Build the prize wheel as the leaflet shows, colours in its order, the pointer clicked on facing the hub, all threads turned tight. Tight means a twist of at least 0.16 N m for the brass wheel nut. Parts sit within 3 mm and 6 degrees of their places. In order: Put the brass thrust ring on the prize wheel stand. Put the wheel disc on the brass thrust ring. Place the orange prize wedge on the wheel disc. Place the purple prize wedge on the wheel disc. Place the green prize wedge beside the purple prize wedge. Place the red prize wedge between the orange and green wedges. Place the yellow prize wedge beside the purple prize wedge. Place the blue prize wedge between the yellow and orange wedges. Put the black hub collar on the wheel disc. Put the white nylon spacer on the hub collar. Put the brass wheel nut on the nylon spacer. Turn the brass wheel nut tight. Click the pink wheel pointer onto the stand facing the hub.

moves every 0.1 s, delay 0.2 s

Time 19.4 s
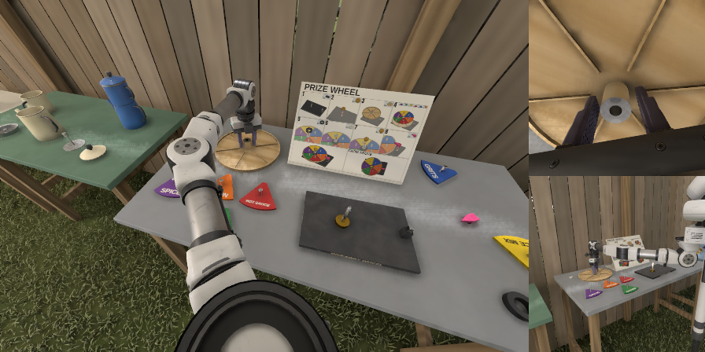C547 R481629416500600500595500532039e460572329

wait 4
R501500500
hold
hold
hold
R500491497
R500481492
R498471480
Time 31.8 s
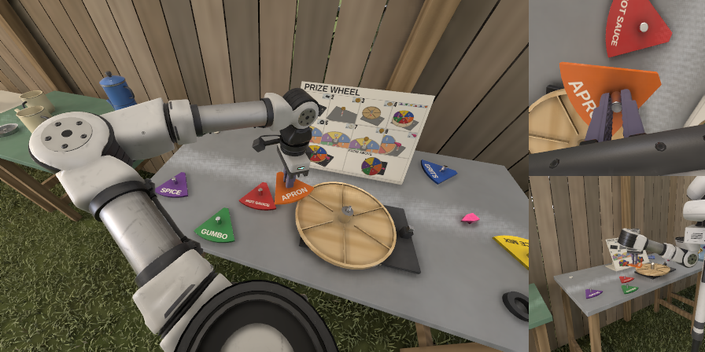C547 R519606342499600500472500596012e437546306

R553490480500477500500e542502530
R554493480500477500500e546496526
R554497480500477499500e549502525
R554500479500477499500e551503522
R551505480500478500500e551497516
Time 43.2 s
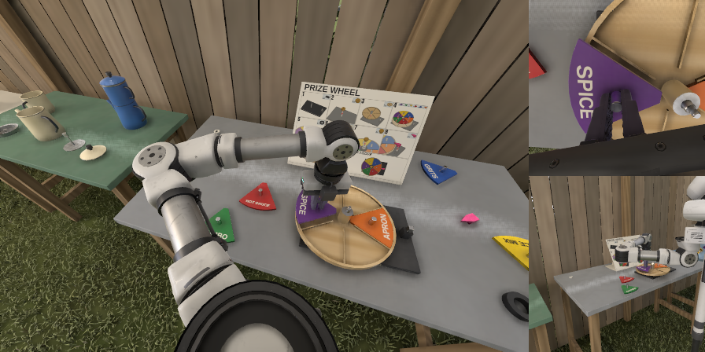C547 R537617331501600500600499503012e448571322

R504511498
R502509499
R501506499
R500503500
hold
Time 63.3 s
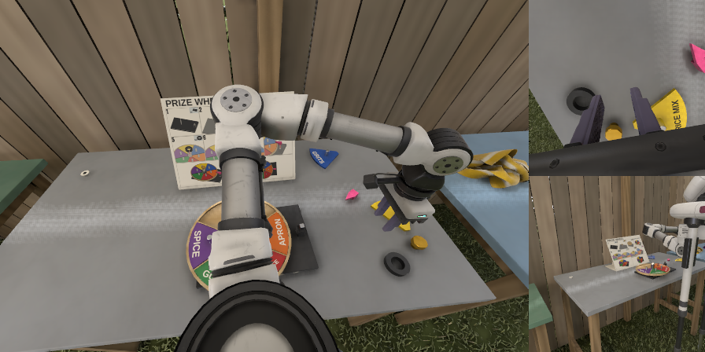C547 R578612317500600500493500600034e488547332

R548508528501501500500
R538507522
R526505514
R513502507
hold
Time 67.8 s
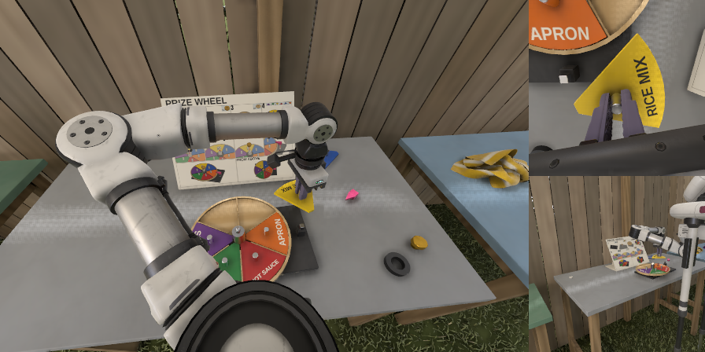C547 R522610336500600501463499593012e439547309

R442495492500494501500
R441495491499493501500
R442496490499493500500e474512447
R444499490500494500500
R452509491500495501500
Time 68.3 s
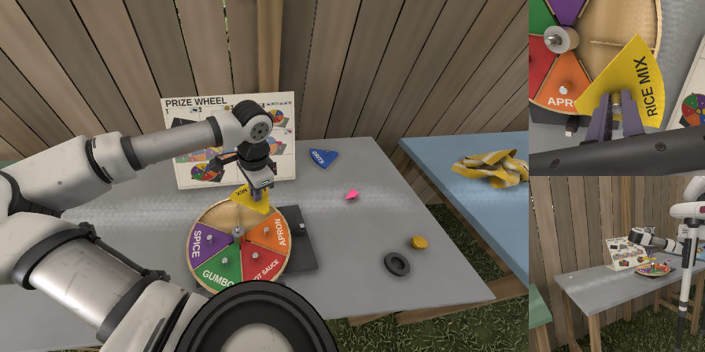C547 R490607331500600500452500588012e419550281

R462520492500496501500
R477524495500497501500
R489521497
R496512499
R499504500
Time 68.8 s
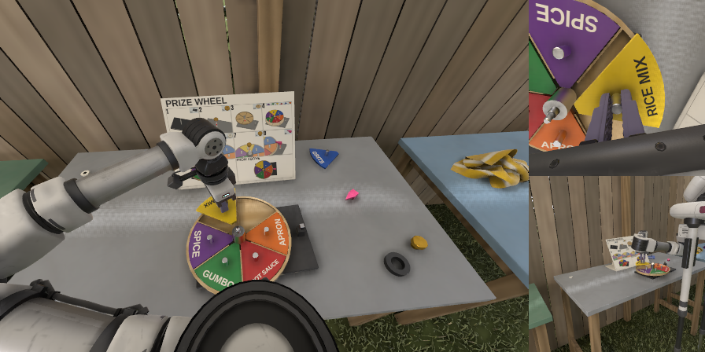C547 R470615327500600500445500584012e411558260

hold
hold
R502503497
R503506494500499500500
R503509494
R503510495
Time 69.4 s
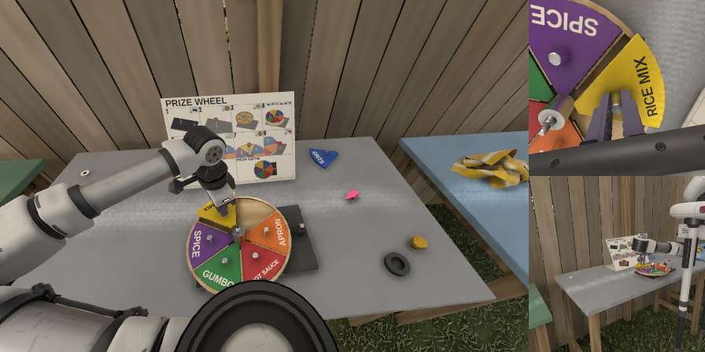C547 R469618326499600500445500583012e410559259

R502509497
R500507499
R500504500
hold
hold
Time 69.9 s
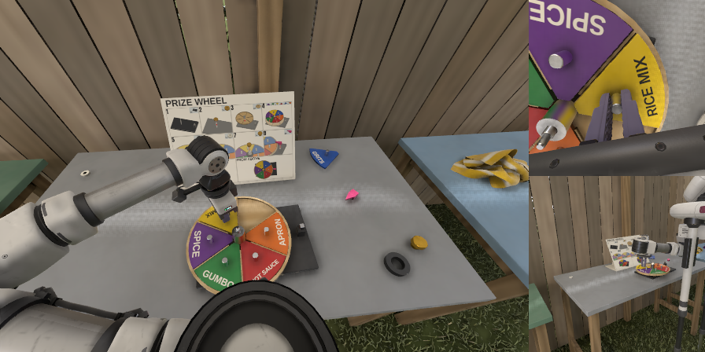C547 R470623324499600500444500583012e410561258

R500500500500500500519
hold
R500499500
hold
hold
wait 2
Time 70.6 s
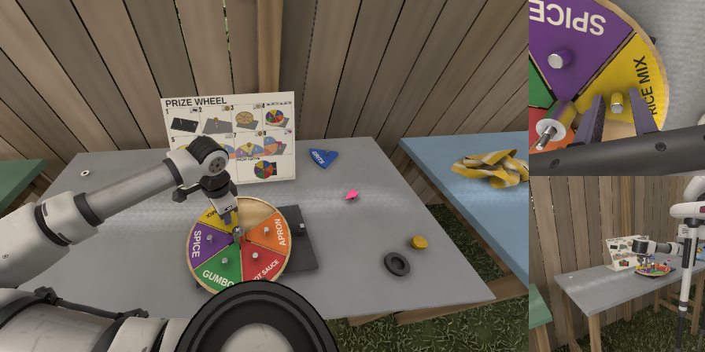C547 R470623324499600500444500583031e410561259

hold
R500490500
R502480501500499500503
R511474504500497500500
R523474507500495500500
R538484513500492500500
R549496518500490500500
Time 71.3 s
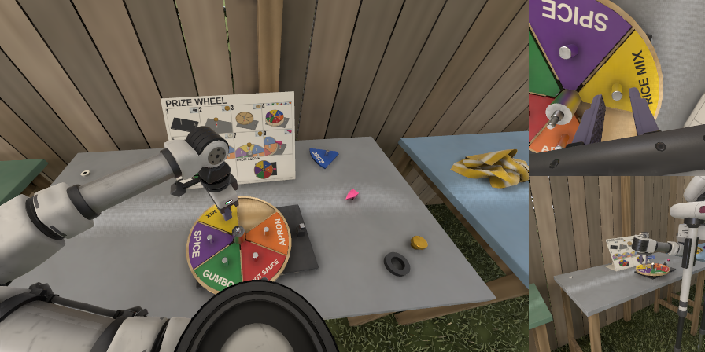C547 R472615325499600500443499582031e411557260

R554502522500488500500
R554503524500487499500
R552503526500487499500
R551503528500488500500
R550503531501488500500
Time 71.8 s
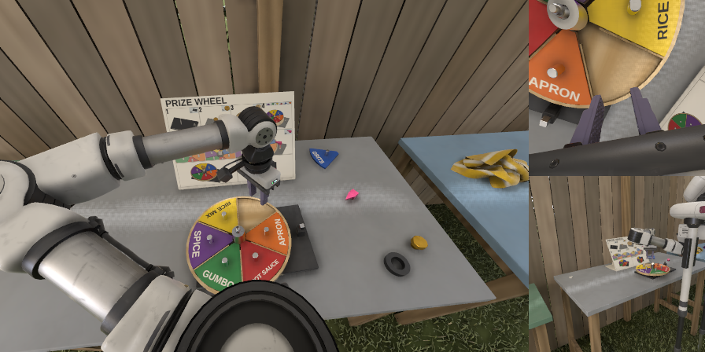C547 R498612335499600500428500569034e422549287

R549503533501487500500
R547503536501487500500
R545503538501487500500
R542503541501487500500
R540503543501487500500
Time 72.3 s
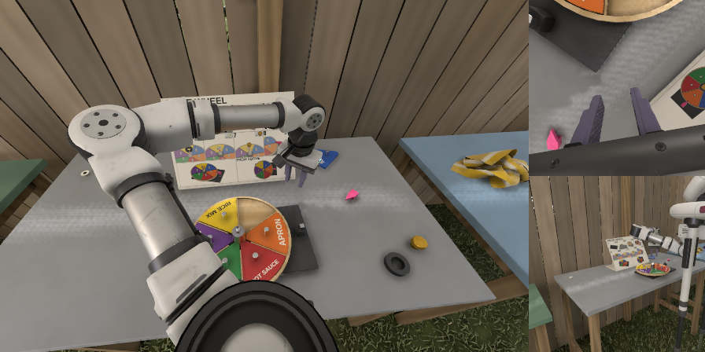C547 R525613352499600500414499550034e445546313

R539504544501487499500
R537504546501488499500
R534503548501488500500
R532503550501487500500
R530503551501488500500
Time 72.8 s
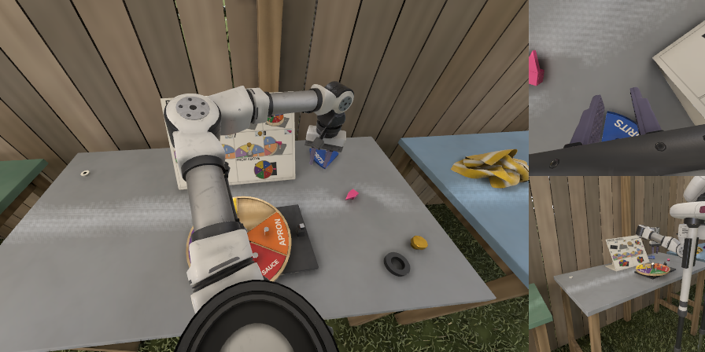C547 R547615375500600500404500528034e471550329

R527503549501489500500
R519503539501491500500
R511503527501494500500
R504501514
R500501505
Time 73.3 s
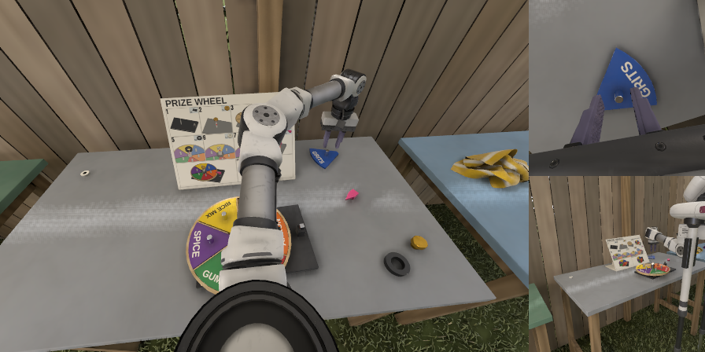C547 R563616399500600500400500507034e500558335

hold
hold
hold
hold
R499508501
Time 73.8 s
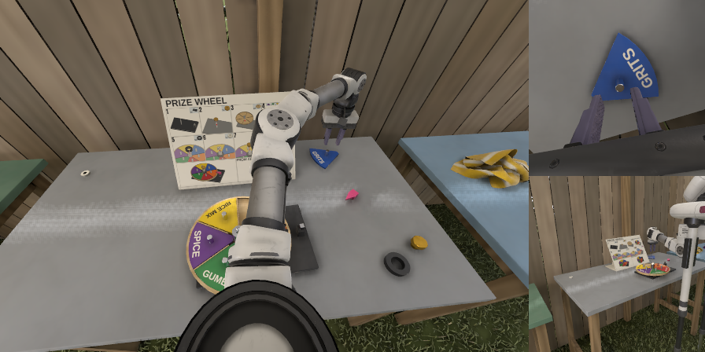C547 R564617403500600500400500505034e505559335

R498518502
R498528503
R498531502
R499525501
R499516500500500500465
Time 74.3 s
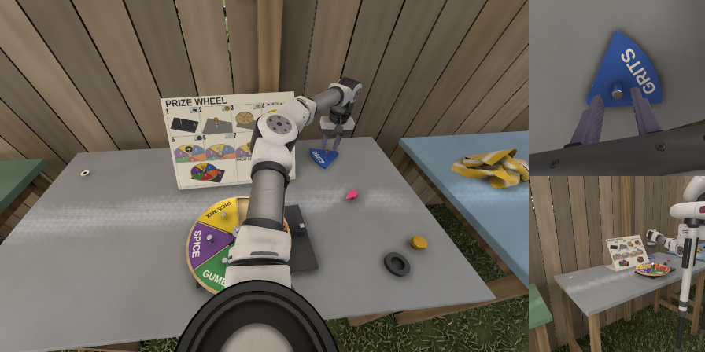C547 R563625404500600500400500505034e505563336

R500508500
hold
R500501500
hold
hold
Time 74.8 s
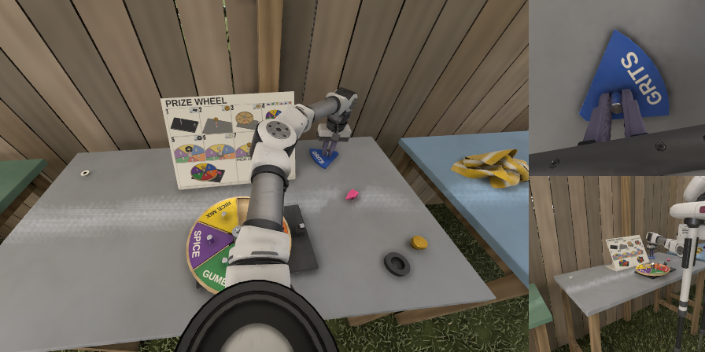C547 R563631404500600500400500505013e504567336

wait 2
R500495493
R501489484
R500484470
R498483455
R493483446
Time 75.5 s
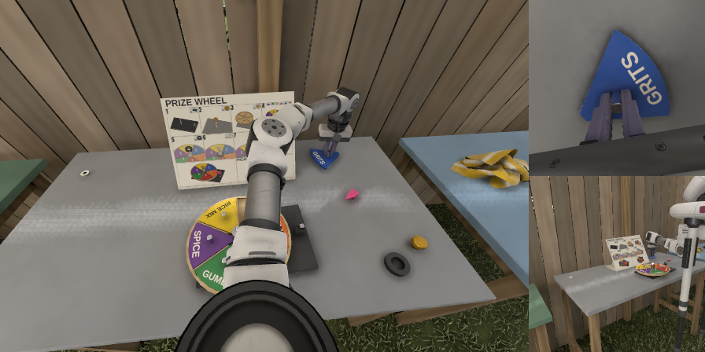C547 R563629401500600500400500505012e501564336

R488483444
R483484445
R479484446
R474484449
R471485453498499500500e458498485
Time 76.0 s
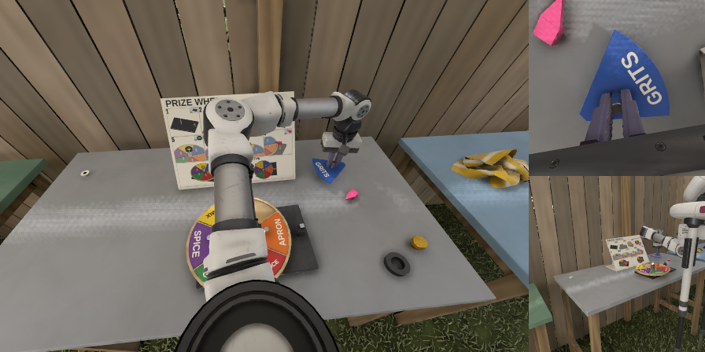C547 R558621374499600501400499505012e480551332

R475489465e463507488
R482493478499500500500
R491496489
R497498496
hold
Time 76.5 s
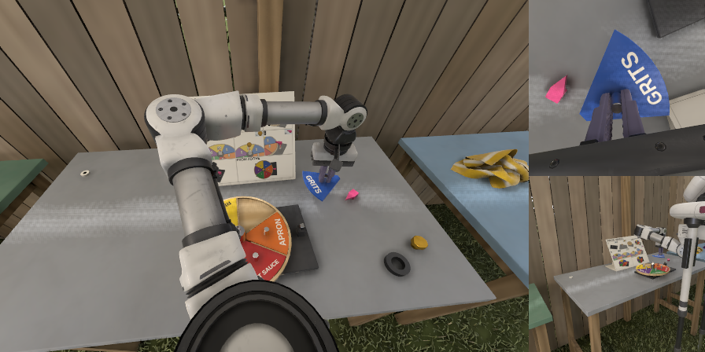C547 R546614353499600500400499504012e461548324

hold
hold
B500504500
B500510500
B500517500
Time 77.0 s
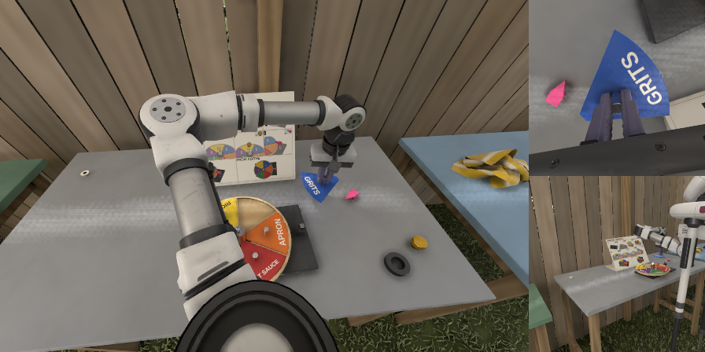C547 R545614352499600500400499504012e460547324

B500523500
B501529500
B501533499
B501537499
B500539500
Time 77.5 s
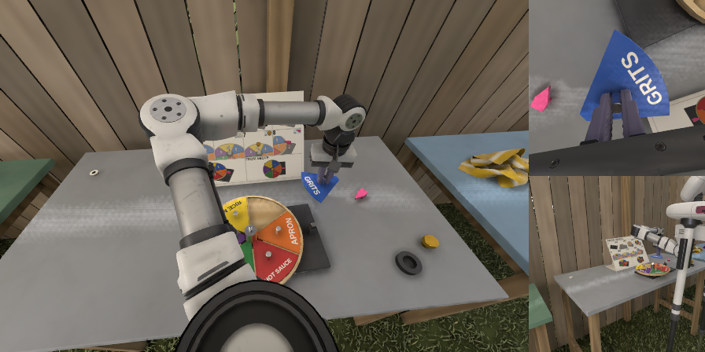C547 R545614352499600500400499504012e460547324

B500540500
R500500500 B501540500
B501539499
B501536499
B500533500
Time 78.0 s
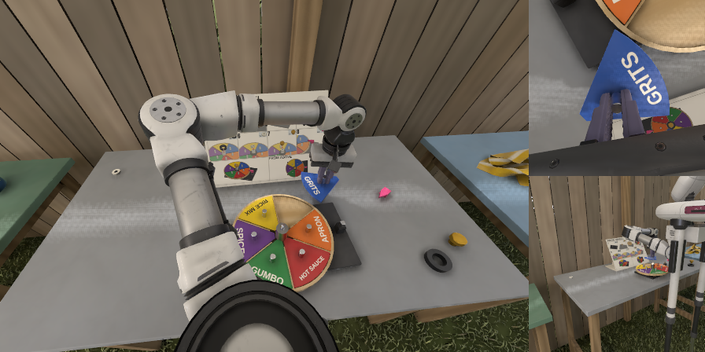C547 R545614352499600500400499504012e460547324

B500528500
B501523500
B501516500
B500509500
hold
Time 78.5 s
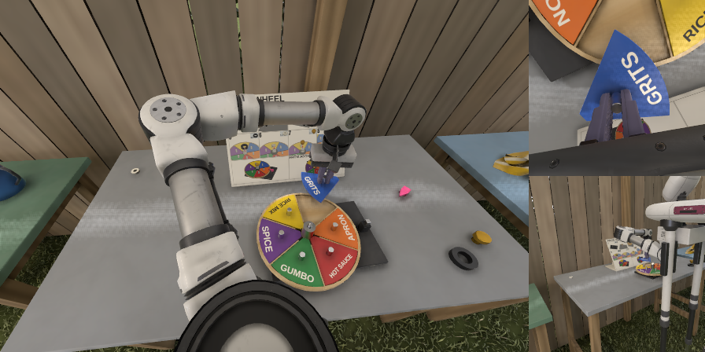C547 R545614352499600500400499504012e460548324

hold
hold
hold
hold
R499500498500507500500
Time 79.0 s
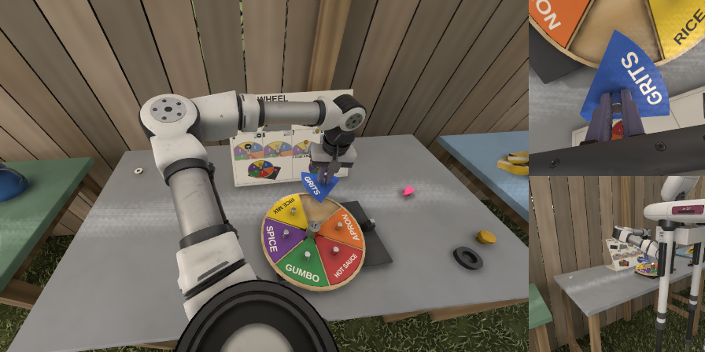C547 R545614352499600500400499504012e460547324

R499500495500516500500
R498500492500526500500
R497500490500534500500
R497500489500538500500
R496500489499539500500
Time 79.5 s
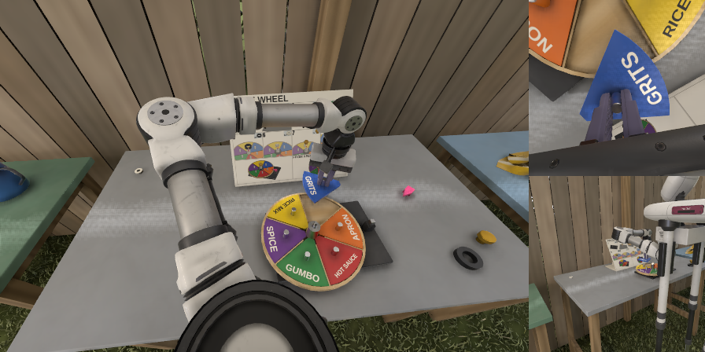C547 R544614349499600501406499533012e459549324

R496500488499540500500
R497500488499540500500
R497500489500540500500
R497500489500540500500
R496500488500540500500
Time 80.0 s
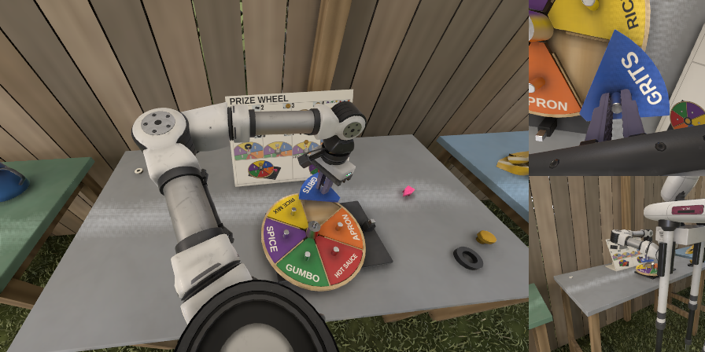C547 R542614343500600500453500588012e455553323

R496500488499540500500
R497500489499540500500e494513500
R497501489500539500500
R497502489500538500500
R497503490500535500500
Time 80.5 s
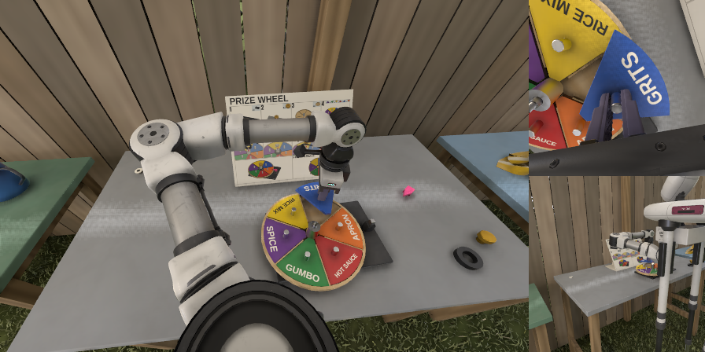C547 R540614337500600500526500597012e452559323

R498505492500525500500
R499507495500515500500
R499505498
R500502500500502500500
hold
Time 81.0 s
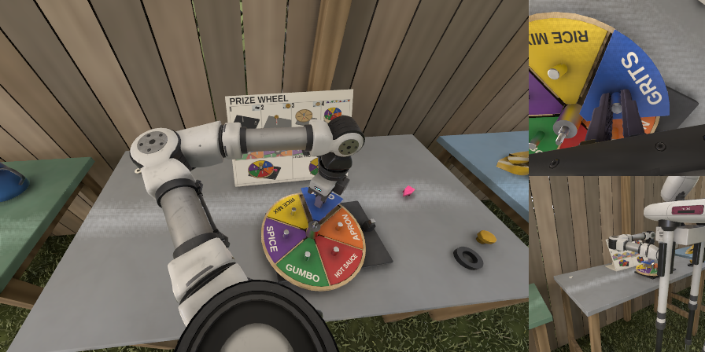C547 R539617333500600500567500574012e450563322

hold
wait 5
R499503498
R499506495
R498509495
R498511496
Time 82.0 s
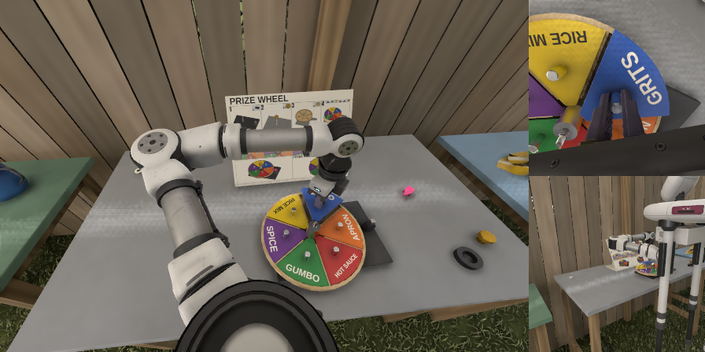C547 R539617333500600500568500574012e450564322

R499510498
R500506499
R500503500
hold
hold
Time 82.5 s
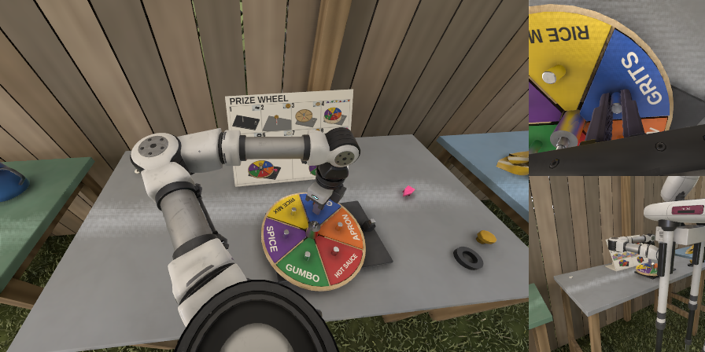C547 R539622331500600500568500574012e449566322

hold
R500500500500501501520
hold
R500499500500500500500
hold
hold
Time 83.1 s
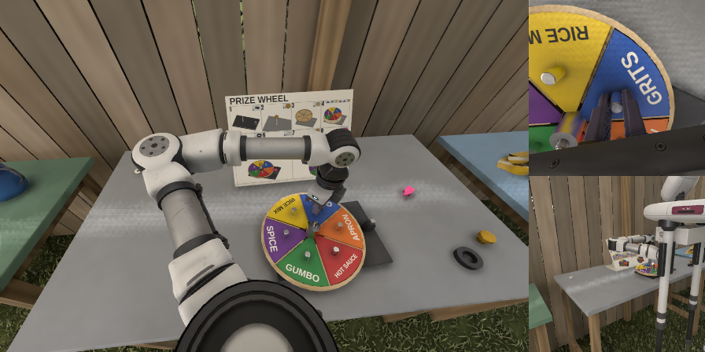C547 R538622331499600500568501573022e450566322

hold
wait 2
R500490500
R502478499500500500540
R510469497500500500540
R521469493500500500540
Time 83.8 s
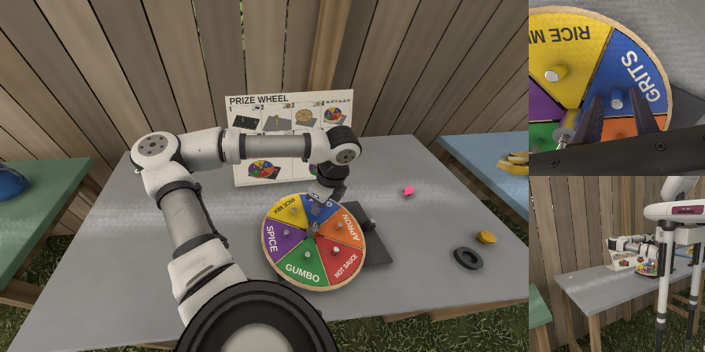C547 R539619331499600500568500573032e449565322

R537482488500500500536
R549497483
R556505481
R558507481
R558507481
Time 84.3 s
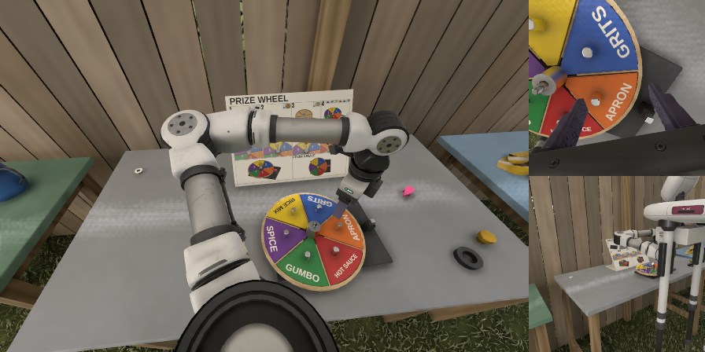C547 R556610325499600500568500573078e464557328

R557507480
R557508480
R557509481e561507501
R557510481
R557509481
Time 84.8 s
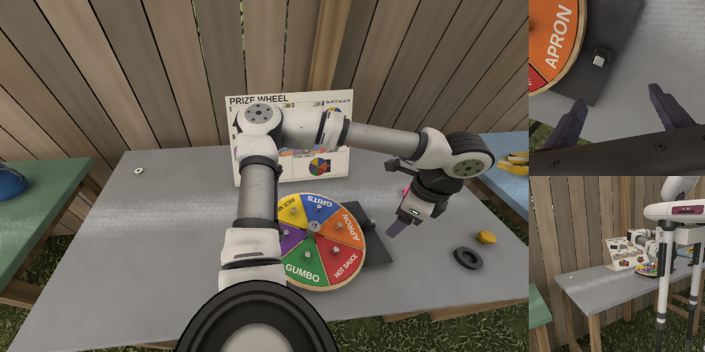C547 R588614314499600500568501573078e498556335

R557509481
R558509481500501500500
R557510482
R554509483
R542507486501500499500
